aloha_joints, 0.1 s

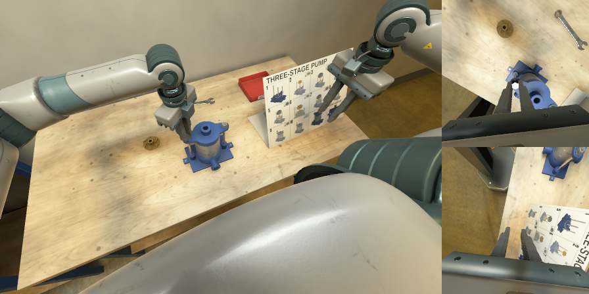R joints 123 106 -111 140 -87 104 126, 288 -497 259, 0 0 -100, 100 -1 0, 30. L joints 80 6 -87 106 80 -94 137, 471 -90 182, 0 0 -100, 60 -80 0, 17. Torso joints 841. Base. Head -28 60. Camera 114 -35 689, 44 -23 -86, -47 -88 0
[1.391, 0.101, -1.521, 1.857, 1.402, -1.647, 2.387, 0.13, 2.155, 1.858, -1.935, 2.445, -1.519, 1.815, 2.199, 0.24, 0.841, 0.000, 0.000, 0.000, -0.485, 1.041]

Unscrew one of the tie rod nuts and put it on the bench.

[1.411, 0.101, -1.543, 1.856, 1.419, -1.623, 1.891, 0.24, 2.155, 1.858, -1.935, 2.444, -1.519, 1.815, 2.199, 0.24, 0.841, 0.000, 0.000, 0.000, -0.484, 1.041]
